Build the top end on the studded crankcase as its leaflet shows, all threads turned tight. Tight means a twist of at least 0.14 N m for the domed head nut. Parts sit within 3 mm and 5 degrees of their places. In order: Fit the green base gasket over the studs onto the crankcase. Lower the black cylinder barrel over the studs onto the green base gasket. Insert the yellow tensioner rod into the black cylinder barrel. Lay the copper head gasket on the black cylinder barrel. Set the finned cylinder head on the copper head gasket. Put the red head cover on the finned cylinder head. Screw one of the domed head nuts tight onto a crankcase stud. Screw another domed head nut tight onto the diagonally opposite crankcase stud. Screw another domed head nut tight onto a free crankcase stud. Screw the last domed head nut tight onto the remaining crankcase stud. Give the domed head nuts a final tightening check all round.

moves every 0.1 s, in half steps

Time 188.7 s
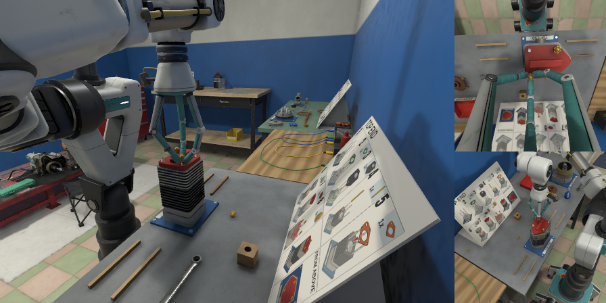C521 R472550373500600500583500556008t500490699i511506699m492505699e451496289

hold
hold
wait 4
R500502502
R500504502
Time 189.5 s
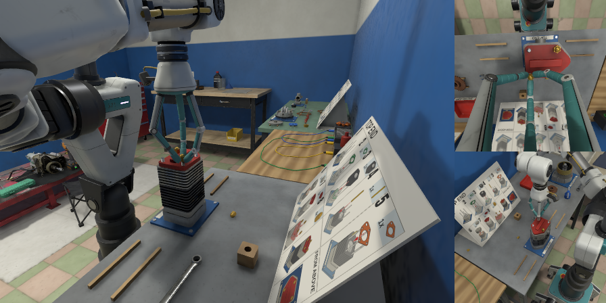C521 R472550373500600500583500556008t500490699i510506699m491505699e451496289

R500508502
R500508502
R500506504
hold
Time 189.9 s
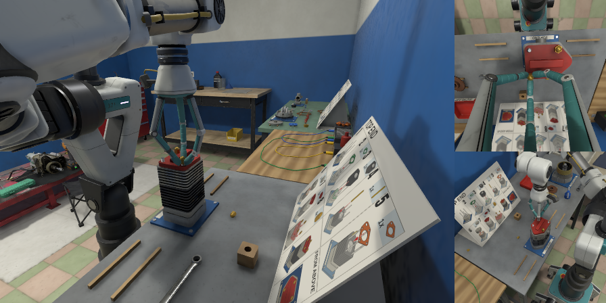C521 R472551373500600500583500556008t500490699i510506699m491505699e451496289

hold
R500502502500526500500t500511496i486492495m514492494
R500502502500558500500t500512496i484491494m516491493e481486490
R500502502500592500500
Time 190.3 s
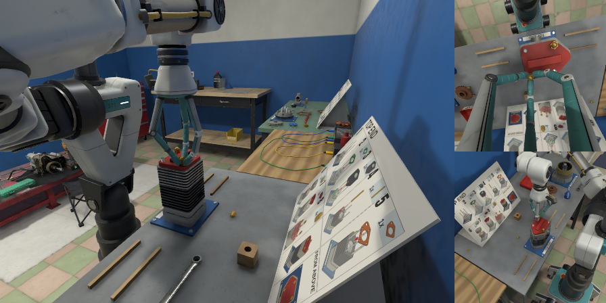C521 R472551373500600500593500536008t500490699i510505699m492505699e450495289

R498502504500614498500i483491493m515490493e469466490
R498502504500626498500
R498502504500630500500i483492493e468462494
R500502504500630500500
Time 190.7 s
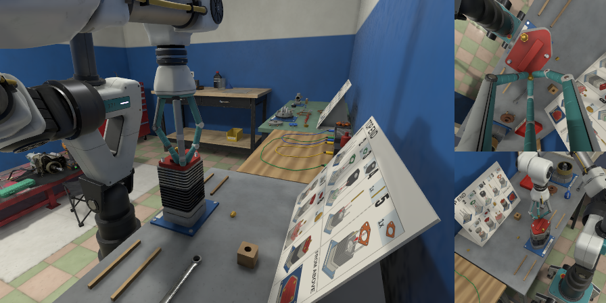C521 R472551373500600500592500461008t500490699i510505699m492505699e446488289

R500502504500632500500e470460500
R500502504500632500500
R500500504500632500500
R500500504500630500500e470464500
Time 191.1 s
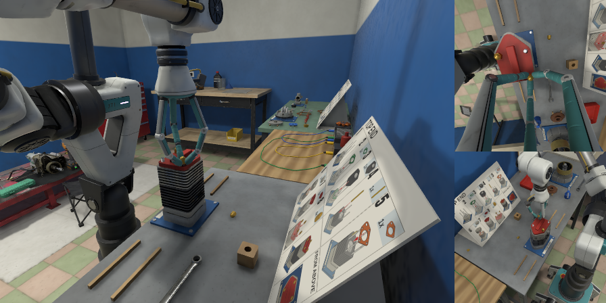C521 R472551373500600500543500410006t500491699i509505698m492505698e442481290

R500500502500630500500
R498500502500632500500e467460508
R500500504500632500500t500513495i485492494
R500500504500630500500e468458512
